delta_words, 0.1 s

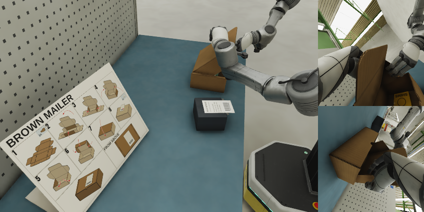R 319 569 1164, -91 21 35, -37 -3 -93, 28, tips 15 27 134, 25 71 135, 6 72 136, -11 72 131. L 266 497 1068, -1 67 74, 0 74 -67, 9, tips 16 -38 134, 25 -63 136, 7 -64 135, -11 -64 131. Base. Camera 1540, 0 63 77, 100 0 0

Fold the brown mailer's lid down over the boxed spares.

R right 3 up 1 near 1 tipaway 0 open 1t500501500i499502500m500502500r500503500 L right 0 tipaway 0 open 2t499502500i500500500m500500500r500500500 B500500500
